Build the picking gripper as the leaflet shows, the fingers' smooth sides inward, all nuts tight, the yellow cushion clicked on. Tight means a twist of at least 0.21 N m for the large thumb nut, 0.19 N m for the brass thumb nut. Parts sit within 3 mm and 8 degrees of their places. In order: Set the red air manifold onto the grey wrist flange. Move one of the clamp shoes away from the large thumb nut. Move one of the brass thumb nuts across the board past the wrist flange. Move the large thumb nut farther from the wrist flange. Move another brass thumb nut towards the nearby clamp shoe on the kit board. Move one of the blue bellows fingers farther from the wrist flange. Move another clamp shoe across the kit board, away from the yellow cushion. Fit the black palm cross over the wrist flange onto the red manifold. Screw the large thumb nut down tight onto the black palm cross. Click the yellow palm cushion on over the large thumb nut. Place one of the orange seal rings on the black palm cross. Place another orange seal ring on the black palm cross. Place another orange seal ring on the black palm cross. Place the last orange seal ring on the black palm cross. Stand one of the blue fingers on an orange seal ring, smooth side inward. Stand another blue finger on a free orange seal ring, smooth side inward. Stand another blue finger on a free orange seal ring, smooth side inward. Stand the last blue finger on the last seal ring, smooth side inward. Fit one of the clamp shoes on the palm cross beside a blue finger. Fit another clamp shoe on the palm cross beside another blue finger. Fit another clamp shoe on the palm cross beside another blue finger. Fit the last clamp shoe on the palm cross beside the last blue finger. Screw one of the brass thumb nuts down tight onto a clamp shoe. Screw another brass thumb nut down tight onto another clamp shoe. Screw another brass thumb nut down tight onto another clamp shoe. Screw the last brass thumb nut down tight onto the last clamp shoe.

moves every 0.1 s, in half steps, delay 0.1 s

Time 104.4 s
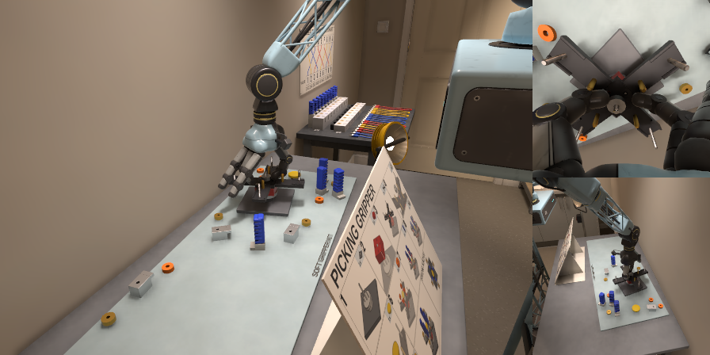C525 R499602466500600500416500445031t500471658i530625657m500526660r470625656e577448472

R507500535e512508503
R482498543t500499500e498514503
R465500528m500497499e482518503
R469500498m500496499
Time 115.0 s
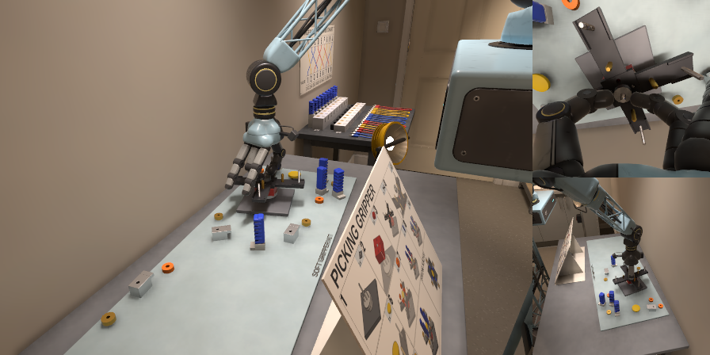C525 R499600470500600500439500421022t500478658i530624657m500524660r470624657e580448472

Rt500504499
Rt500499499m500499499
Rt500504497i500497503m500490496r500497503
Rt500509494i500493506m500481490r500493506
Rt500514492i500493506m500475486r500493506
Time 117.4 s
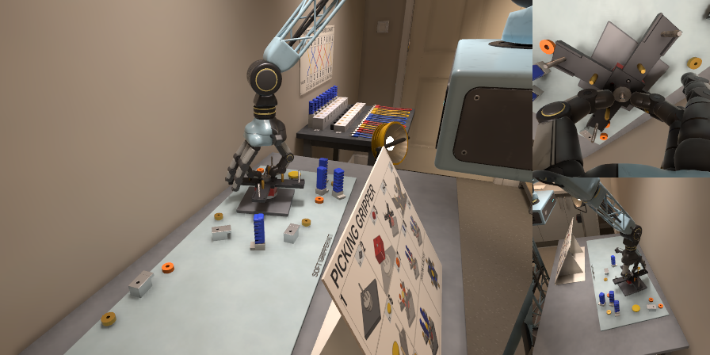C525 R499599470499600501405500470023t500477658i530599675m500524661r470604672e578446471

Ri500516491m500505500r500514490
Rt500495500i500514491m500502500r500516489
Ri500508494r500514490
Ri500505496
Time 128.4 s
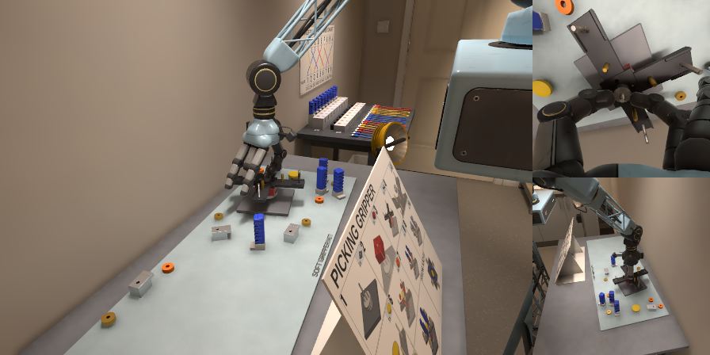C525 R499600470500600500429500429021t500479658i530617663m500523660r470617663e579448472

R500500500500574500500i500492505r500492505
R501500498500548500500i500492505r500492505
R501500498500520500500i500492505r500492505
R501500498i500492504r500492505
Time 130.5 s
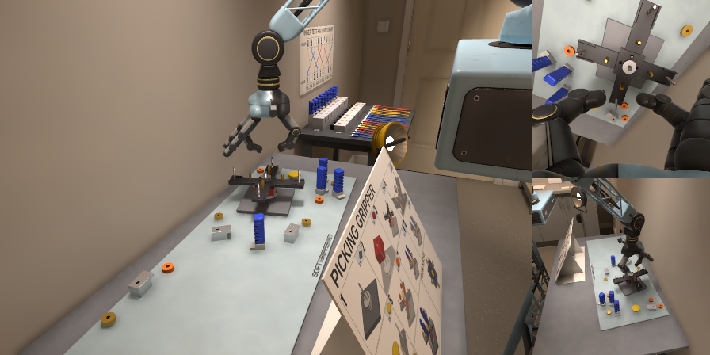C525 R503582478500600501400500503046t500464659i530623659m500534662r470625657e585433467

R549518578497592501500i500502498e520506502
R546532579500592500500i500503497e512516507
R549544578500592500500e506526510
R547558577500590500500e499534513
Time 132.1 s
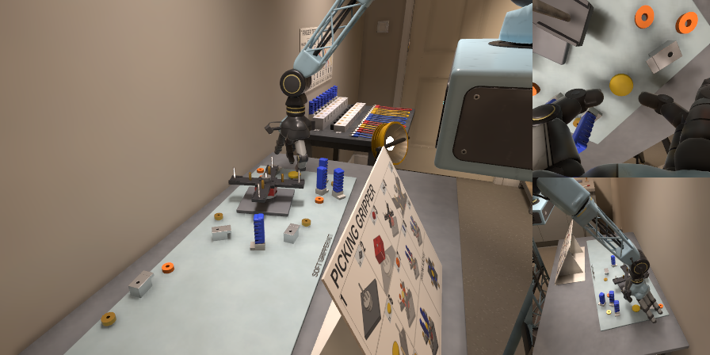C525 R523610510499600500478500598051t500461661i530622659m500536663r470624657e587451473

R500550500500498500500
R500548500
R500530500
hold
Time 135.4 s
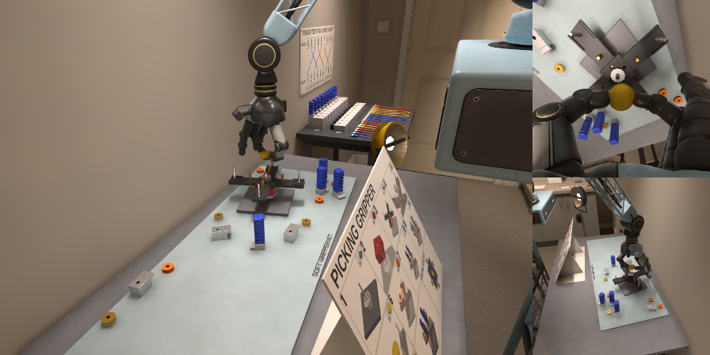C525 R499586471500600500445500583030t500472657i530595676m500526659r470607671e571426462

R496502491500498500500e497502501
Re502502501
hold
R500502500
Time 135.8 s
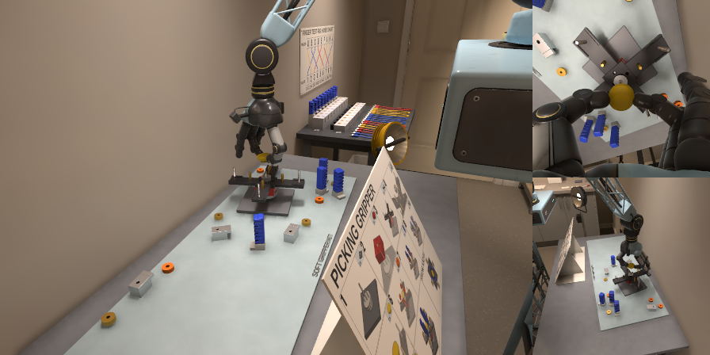C525 R498586469500600500444500583030t500472657i530595676m500526659r470607671e569426462

R501512498
R503524499
R502530501
R502530501
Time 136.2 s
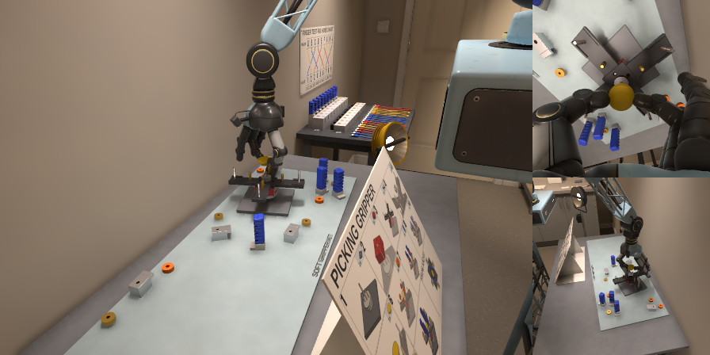C525 R499589469500600500444500583030t500472657i530595676m500526659r470607671e568428463

R502524501e495520509
R502520501
R500516500
R500516500
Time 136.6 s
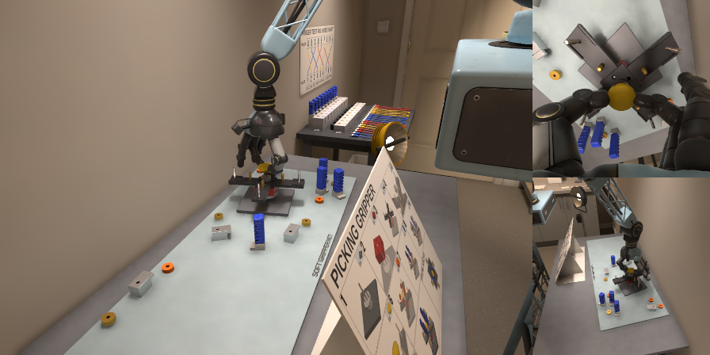C525 R499594470500600500444500583031t500472657i530595676m500527659r470607671e567432464

R498520499
R500522500
R500516500
R500514500
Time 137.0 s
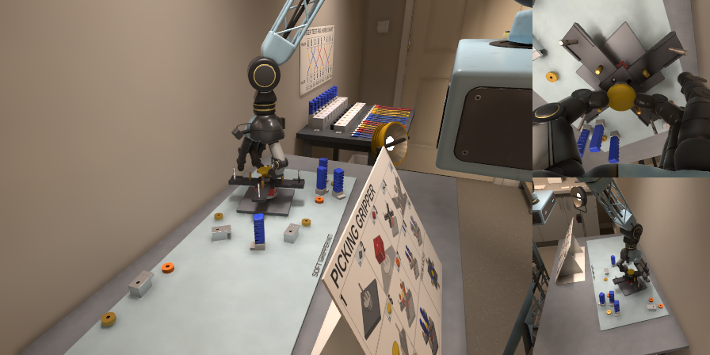C525 R499597469500600500444500583033t500471656i530595676m500527659r470607671e565434465

hold
hold
R500506500
R500498500
R500492500
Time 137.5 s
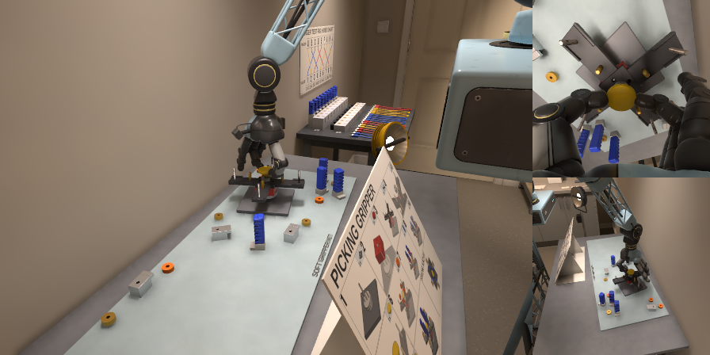C525 R499597469500600500444500583035t500470657i530595676m500528659r470607671e565433465

R500488500e512494500
R500488500
hold
hold
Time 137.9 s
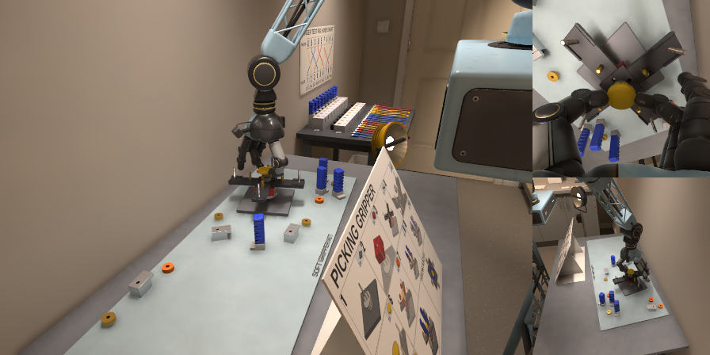C525 R499596469500600500444500583035t500470658i530595676m500528660r470607671e566433465

hold
Rt500508496m500486494
R500490500t500500499m500499500
Rt500499500m500501500
hold
Rt500499500m500501499
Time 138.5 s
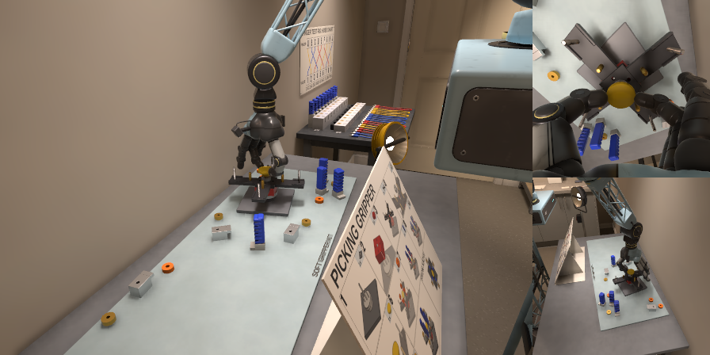C525 R499595470500600500444500583038t500468659i530595676m500529661r470607671e566432465

hold
R500500500t500495500i500502499m500504500r500501499
R500494500t500492502i500515492m500507503r500508494
R500480500t500494503i500517491r500511492
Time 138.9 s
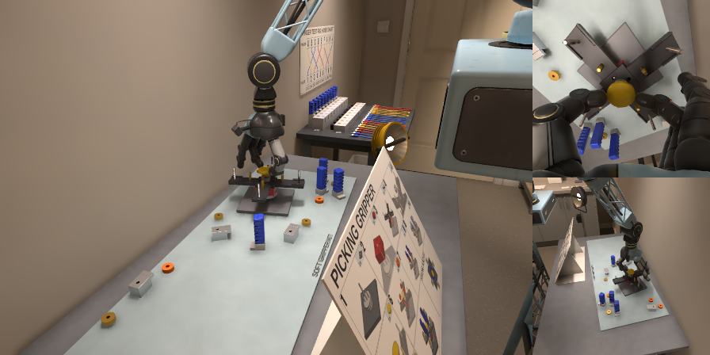C525 R499595470500600500444500583041t500467659i530595676m500531661r470607671e566432464

R500466500500502500500t500497502i500516490m500503502r500511492
R500462507500512500500i500515489r500507495
R500468516500526500500t500503497i500514489m500498497r500510492
R498476531500546500500t500506497m500495497e508486495
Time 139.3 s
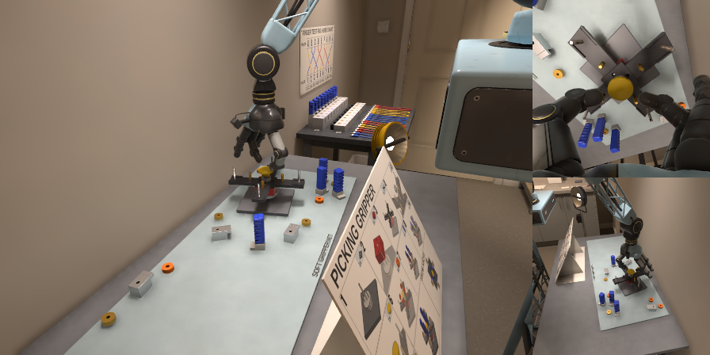C525 R499589470500600500446500584052t500461661i530615665m500536663r470617664e568428463

R498482543498566499500
R497492556498584499500t500503499m500496499
R495498562500594500500m500496499e481500496
R494506564500598500500e478508498
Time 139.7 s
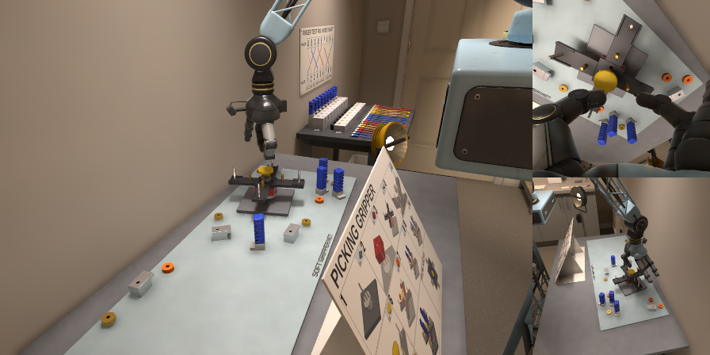C525 R498585478500600500488500599042t500466658i530624657m500532660r470623659e567425462

R496512565500598500500t500502500m500499500e472512500
R493522566500598500500r500502498e464518502
R493530566502598501500e460526504
R496540565502598501500e457534505
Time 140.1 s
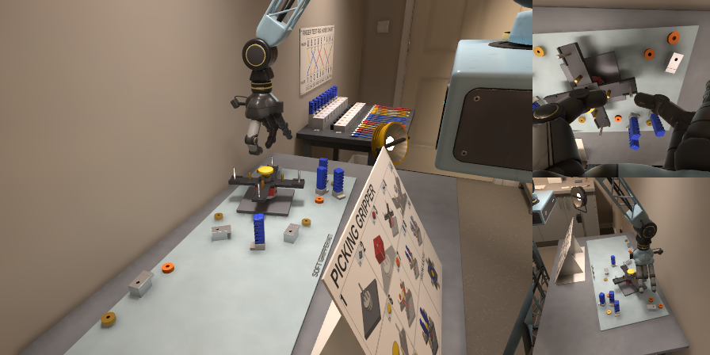C525 R497588492500600499555501583038t500468658i530625657m500529660r470623659e562428462

R496546565502598501500r500503497e455540506
R496554558501588498500e454548507
R495556551501576498500e458552508
R496556537503556499500
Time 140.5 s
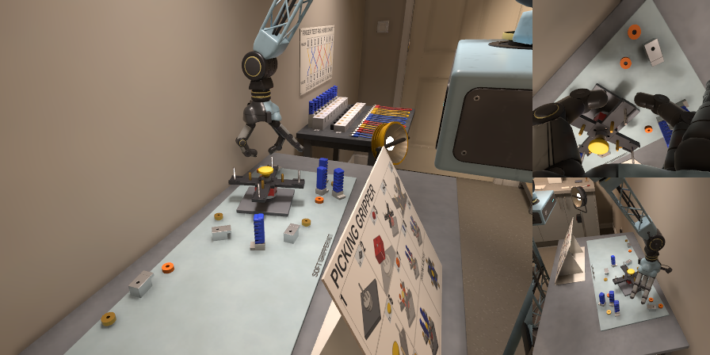C525 R496597505500600499596500529038t500468658i530625657m500529660r470623659e554437463

R499552525502538501500
R497544512502518501500
R500536504
R500520500
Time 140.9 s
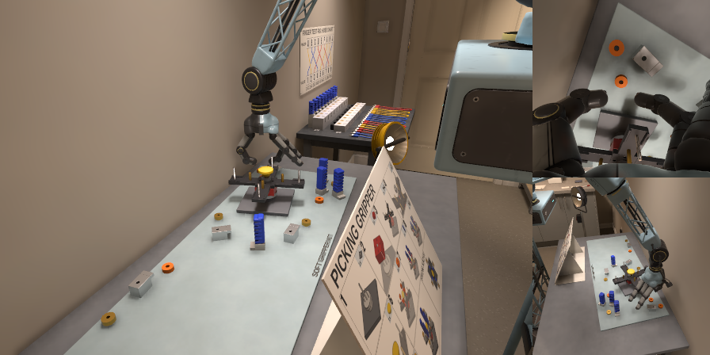C525 R496608511500600499600500499038t500468658i530625657m500529660r470622659e548447465

hold
hold
hold
hold
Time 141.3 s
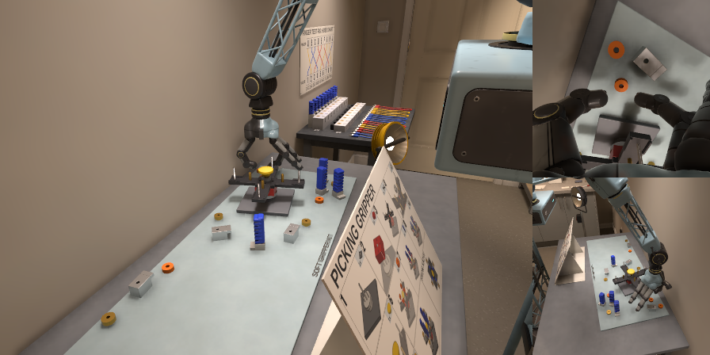C525 R496610511500600500600500499038t500468658i530625657m500529660r470622659e547448465

Re510506506
Re531512514
Re543518518
Re549522520
Re549526520
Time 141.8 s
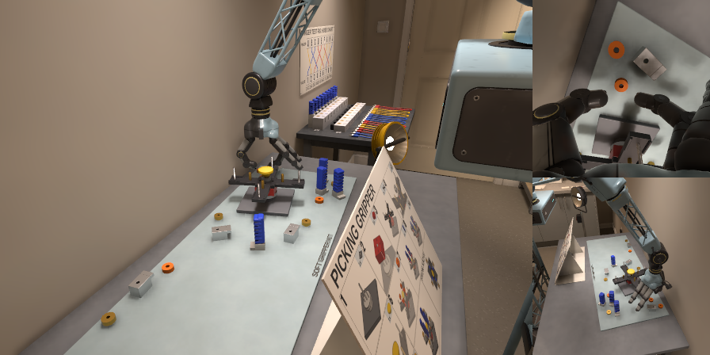C525 R496610511500600500600500499038t500468658i530625657m500529660r470622659e552450467

Re550526518
Re550532518
Re554538518
Re555538517
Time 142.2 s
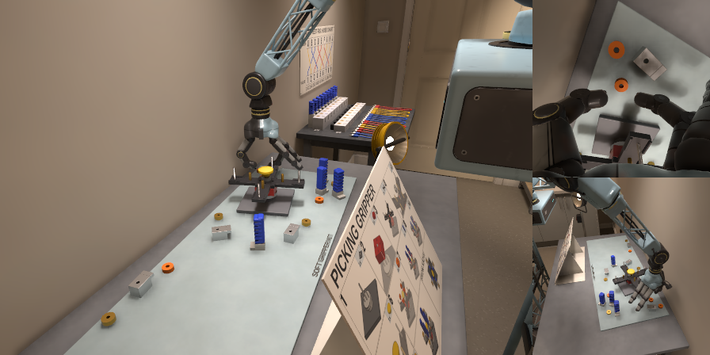C525 R496610511500600500600500499038t500468658i530625657m500529660r470622659e562456471

Re554542516
Re550544514
Re556552512
Re552554510
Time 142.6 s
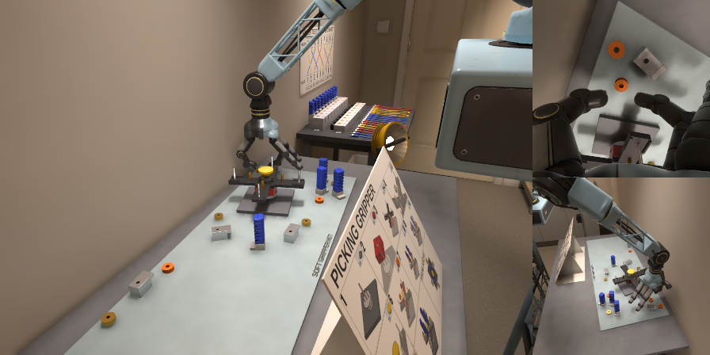C525 R496610511500600500600500500038t500468658i530625657m500529660r470622659e573464474

R502500501500502500500e549556508
Re535540504
hold
R498500499
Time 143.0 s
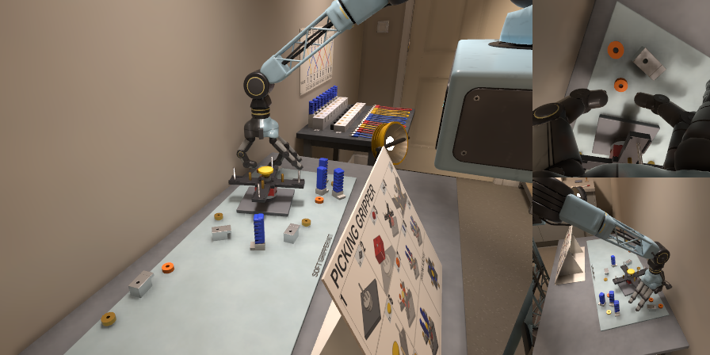C525 R496610511500600500600500499038t500468658i530625657m500529660r470622659e583474476

hold
hold
R500504500
R499522497
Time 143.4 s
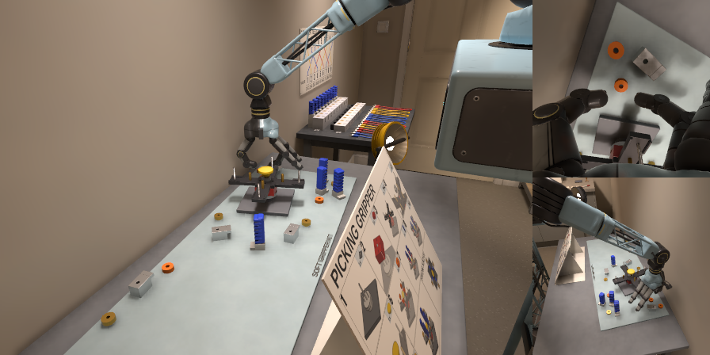C525 R496610511500600500600500499038t500468658i530625657m500529660r470622659e583474476

R500542496e495534501
R500554496e497542501
R499552497t500502500m500498500r500502498
R499534497502500501500t500505500m500495500
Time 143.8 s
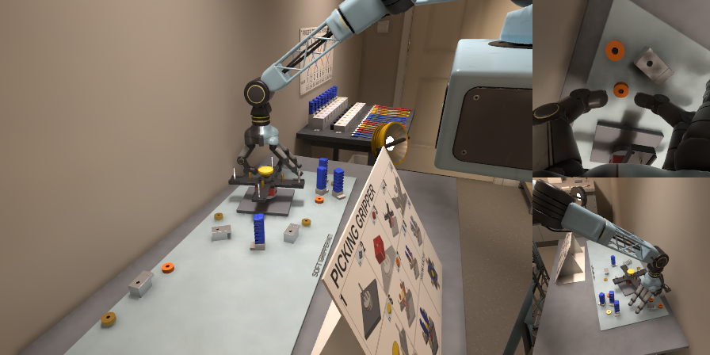C525 R496617510500600500600500499038t500468658i530625657m500529660r470622659e582480476

Rm500495500
Rm500496501
Rt500503500m500496501
Rm500496501
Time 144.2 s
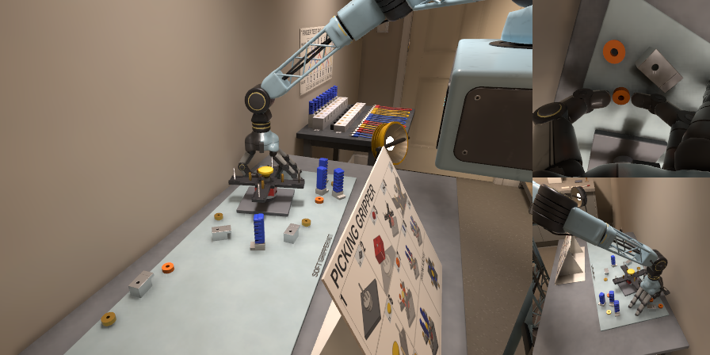C525 R496621510500600500600500499029t500472658i530625657m500524659r470622659e581482476

Rt500503500m500496500
Rt500503500m500496500
Rt500504501m500496501
Rt500499500m500499500
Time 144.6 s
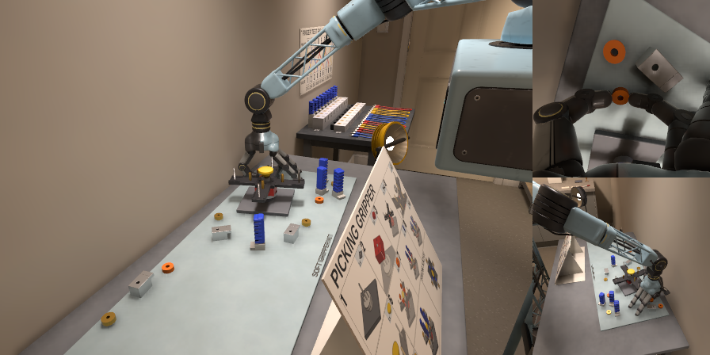C525 R495621510500600500600500499021t500475658i530625657m500520659r470622659e581482476

Rt500501499i500496504m500497499r500500499
Ri500493506m500496498r500496503
R500500500t500503499i500493506r500493505
R500482500i500492506m500496499r500493506
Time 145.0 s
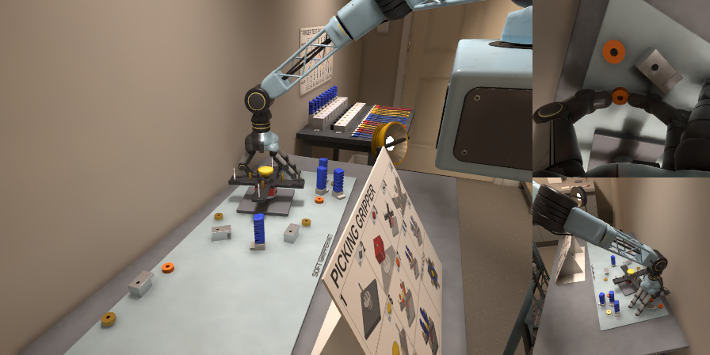C525 R496621510501600500600499499020t500475657i530621660m500519659r470620661e581482476

R498460499i500492506r500493505
R500436500t500503499i500492506m500496499r500496503e523458500
R501420498499496502500i500492505e526452499
R499418486499480502500i500492505m500495498e527448498
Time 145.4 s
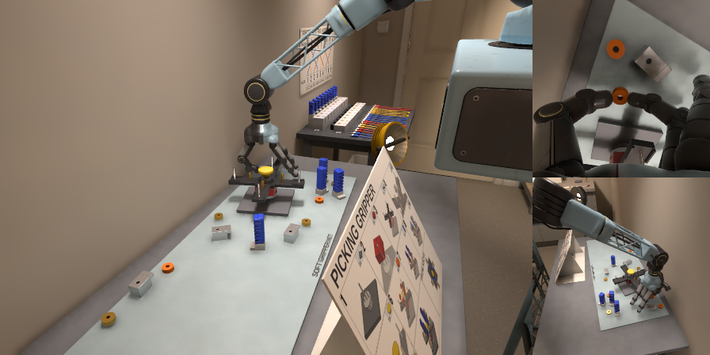C525 R496612510500600501600500499020t500476657i530612667m500519660r470609670e582477476

R495420469500460500500e524444495
R493432445500434500500t500503499i500494503r500502499e522450494
R491442429500416500500e517454494
R488456423498406499500i500496502e512470496
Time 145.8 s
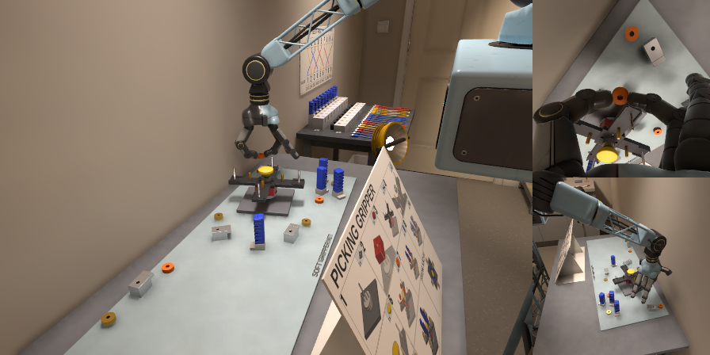C525 R495597502499600501594500533019t500476658i530603672m500518659r470610669e587465475

R486466426498404499500e507480497
R483476427498404499500e501490498
R480484428500404500500e491494499
R479488427500404500500e488498500
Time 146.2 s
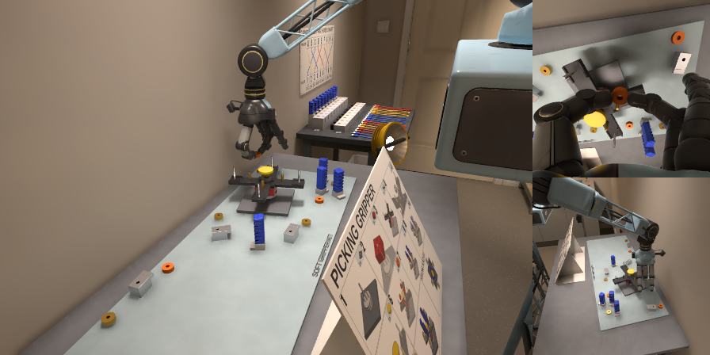C525 R492590487500600500552500585019t500476658i530601673m500518659r470611668e589460474

R479492429498408499500e484498500
R484496441498424499500e488500500
R488498458500444500500e488502500
R494500478500470500500e497502501
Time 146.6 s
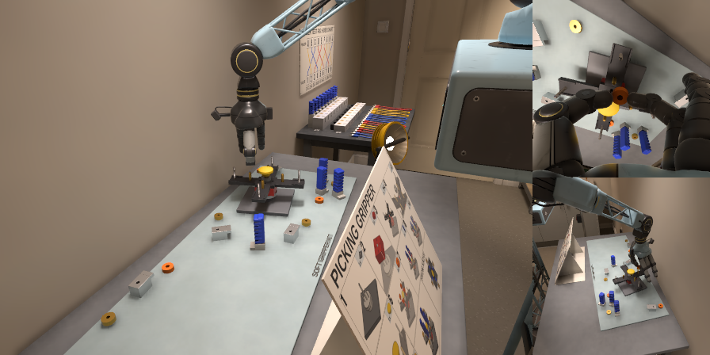C525 R488589474500600500494500600019t500476658i530601673m500518659r470611668e586459474

R498500492
hold
hold
R500512500498500499500
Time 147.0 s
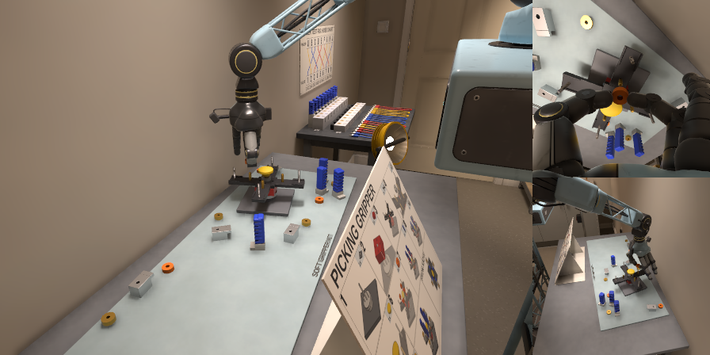C525 R487589472500600500486500599019t500476658i530601673m500518659r470611668e586459474

R500524500
R500530500
R500528500e498522503
R500524500
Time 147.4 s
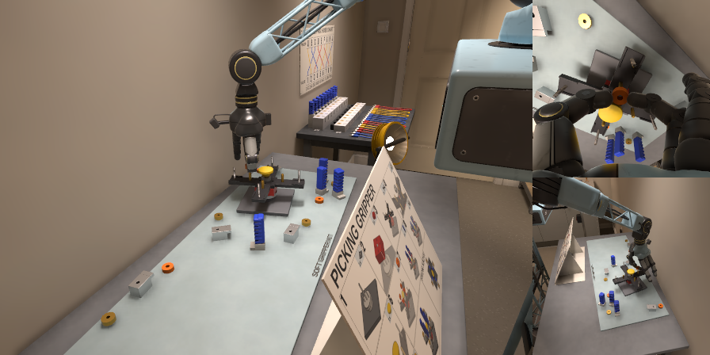C525 R487593472500600499486501599019t500476658i530601673m500518659r470611668e584462475

R500520500
R498516499
R499516497
R500518500
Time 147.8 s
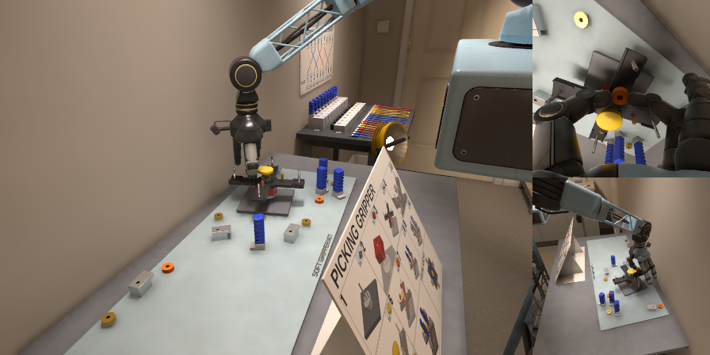C525 R487597472500600499486501599019t500476658i530601673m500518659r470611668e583465475

R502522501
R500524500e499518502
R500522500e499518502
R500512500e502510501
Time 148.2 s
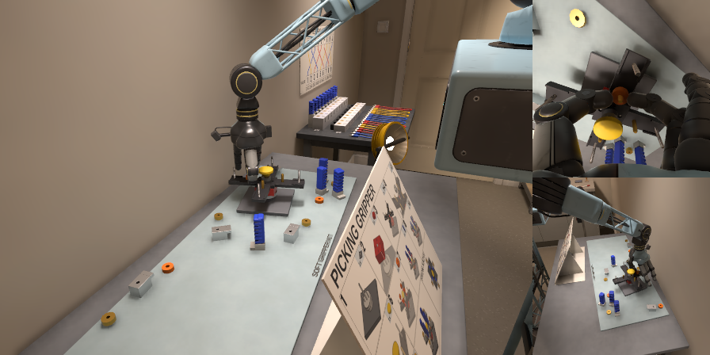C525 R487602472500600499486501599019t500476658i530601673m500518659r470611668e582468475

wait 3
Rt500502499m500498499
Rt500501500m500499500
R500500500t500499500m500501500
hold
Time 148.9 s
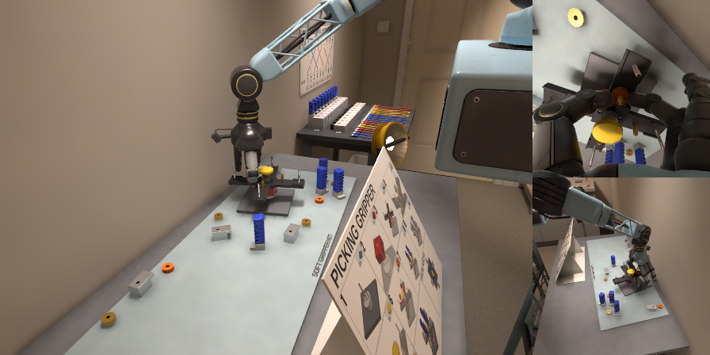C525 R487603472500600499486501599021t500475658i530601673m500519660r470611668e582469475

R500500500t500498500m500501500
R500494500t500498500m500501500
R500478500t500494501i500502499m500506500r500501499
R499458497500498500500t500493500i500512493m500509500r500507495
R498444487500488500500t500495500i500516490r500510492e514466497
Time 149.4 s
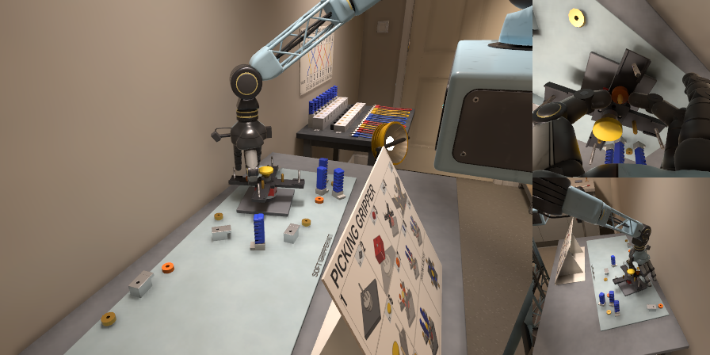C525 R487601472500600499486501599025t500473658i530601673m500522660r470611668e583468475

R496440475500474500500t500498500i500516489r500510492
R495444453500452500500i500512491r500507494
R492450435500432500500i500508493r500505496e499466495
R485462419500416500500i500505496e484478495
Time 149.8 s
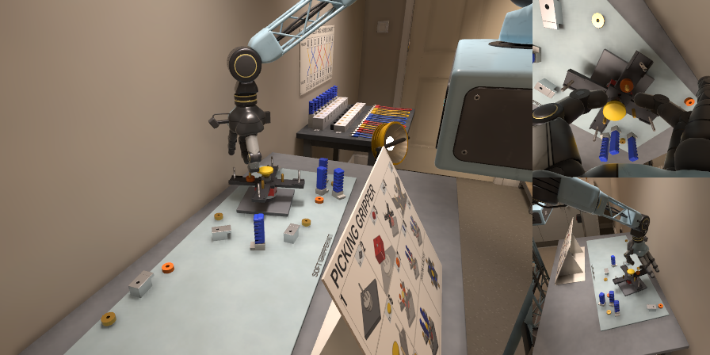C525 R487590467500600500468500595037t500468658i530619662m500529660r470622660e584459474

R479472413500406500500e470488496
R467486411500400500500i500502499e455496497
R459496413498398499500r500501499e445504498
R456508418498400499500e430516496
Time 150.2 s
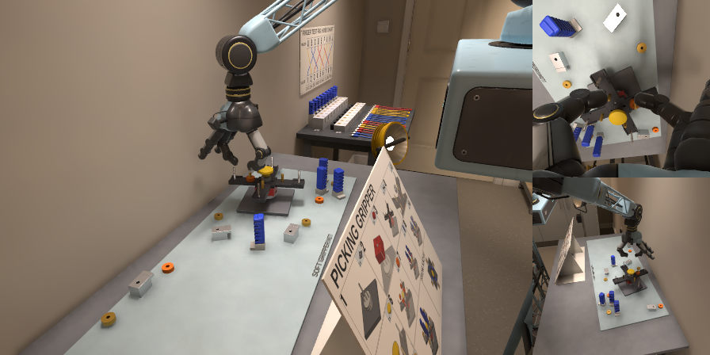C525 R482583450500600500417500556038t500468658i530625657m500529660r470623658e579456473

R451514422500400500500i500501499r500502498e424522494
R446522423500400500500e422528493
R440526425500400500500e414528488
R439532426500400500500e413530486
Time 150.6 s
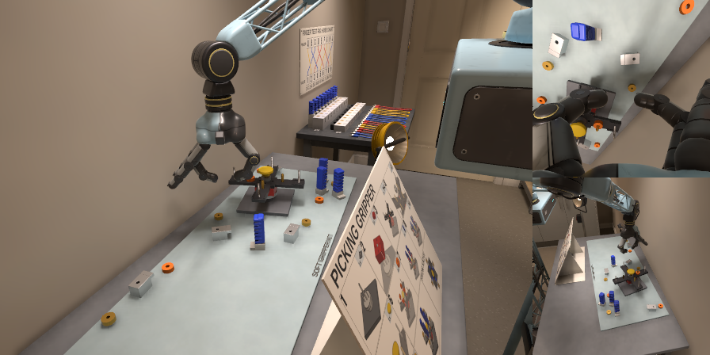C525 R473586434501600500401501487038t500468658i530623658m500529660r470623659e564459472

R439534426502398501500e409536481
R439538426501398503500e409538476
R439540426499400502500e410534472
R438540428499402502500e413534469
